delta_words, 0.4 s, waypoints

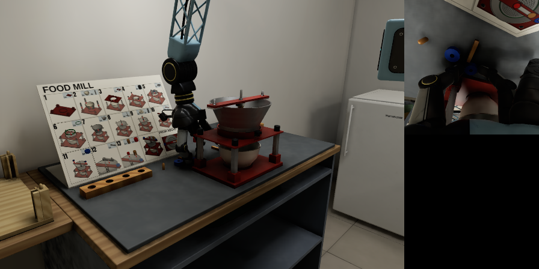R -27 356 923, 15 99 -7, 46 -1 89, 28, tips 0 -28 176, 30 122 160, 0 23 178, -30 125 157. Base. Camera 393, 0 29 96, 100 0 0

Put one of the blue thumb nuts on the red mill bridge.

R down 1 away 1 close 19t500514495i500490508m500479492r500489509 B500500500
